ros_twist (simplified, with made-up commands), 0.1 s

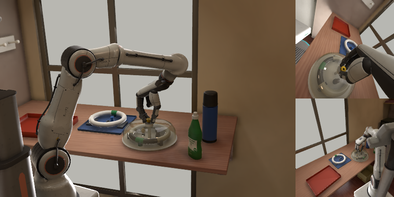R 516 -166 871, 0 0 -100, 17 99 0, 15, tips 22 46 176, 34 82 178, 9 82 178, -15 61 79, -31 60 72. Base. Camera -749 -806 1433, 85 43 -31, 44 -90 -3

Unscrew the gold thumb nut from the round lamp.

twist: {linear: {x: 0.000, y: 0.000, z: 0.000}, angular: {x: 0.00, y: 0.00, z: 0.00}}
gripper: {position: 0.000}
thumb: {thumb_x: -0.011, thumb_y: -0.069, thumb_z: 0.028}
index: {index_x: 0.011, index_y: 0.046, index_z: 0.020}
middle: {middle_x: -0.002, middle_y: 0.031, middle_z: 0.012}
ring: {ring_x: 0.000, ring_y: 0.000, ring_z: 0.000}
little: {little_x: 0.000, little_y: 0.000, little_z: 0.000}
cmd_vel: {linear: {x: 0.000, y: 0.000}, angular: {z: 0.00}}
